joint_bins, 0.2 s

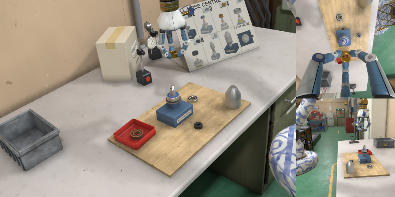R joints 35 33 36 71 -19 82 -124, 569 -124 279, 0 0 -100, -54 84 0, 23, tips 0 -19 146, 16 10 147, -17 9 146. Torso joints 475. Base. Camera 190 803 736, 40 -75 -53, -91 -40 -12

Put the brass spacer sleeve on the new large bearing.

124 137 124 140 124 109 136 15 128 128 128 128 128 128 128 128 128 128 128 128 128
